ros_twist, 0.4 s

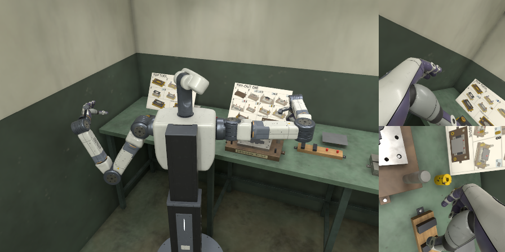R 427 -636 147, -25 -39 -89, 90 26 -36, 44, tips 15 6 125, 15 87 126, 6 44 74, -10 40 66, -21 39 60. L 268 518 355, 84 -49 -23, -54 -79 -28, 96, tips 15 12 123, 21 -106 124, 4 -106 125, -13 -107 122, -28 -104 102. Base. Camera -1170 -144 1075, 86 9 -50, 9 -100 -3

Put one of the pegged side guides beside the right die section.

right_twist: {linear: {x: -0.005, y: -0.096, z: 0.051}, angular: {x: -0.08, y: -0.49, z: -0.85}}
right_gripper: {position: 0.044}
right_thumb: {thumb_x: 0.000, thumb_y: 0.000, thumb_z: 0.000}
right_index: {index_x: 0.000, index_y: 0.003, index_z: 0.001}
right_middle: {middle_x: 0.000, middle_y: 0.000, middle_z: 0.000}
right_ring: {ring_x: 0.000, ring_y: 0.000, ring_z: 0.000}
right_little: {little_x: 0.000, little_y: 0.000, little_z: 0.000}
left_twist: {linear: {x: 0.000, y: 0.000, z: 0.000}, angular: {x: 0.00, y: 0.00, z: 0.00}}
left_gripper: {position: 0.096}
left_thumb: {thumb_x: 0.000, thumb_y: 0.000, thumb_z: 0.000}
left_index: {index_x: 0.000, index_y: 0.000, index_z: 0.000}
left_middle: {middle_x: 0.000, middle_y: 0.000, middle_z: 0.000}
left_ring: {ring_x: 0.000, ring_y: 0.000, ring_z: 0.000}
left_little: {little_x: 0.000, little_y: 0.000, little_z: 0.000}
cmd_vel: {linear: {x: 0.000, y: 0.000}, angular: {z: 0.000}}
